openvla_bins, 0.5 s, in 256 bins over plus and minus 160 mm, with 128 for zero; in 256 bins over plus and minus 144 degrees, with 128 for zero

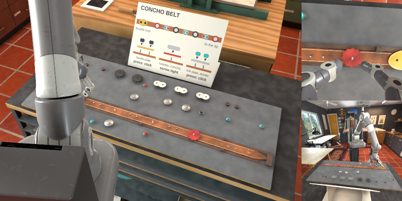R -304 -37 1268, -1 69 73, -93 -27 25, 37, tips 0 -32 176, 30 124 157, 0 29 178, -30 123 159. Base. Camera 958, 1 -69 -73

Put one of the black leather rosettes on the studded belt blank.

181 79 153 128 128 128 62 128 128 128 128 128 128 128 128 128 128 128 128 128 128 128
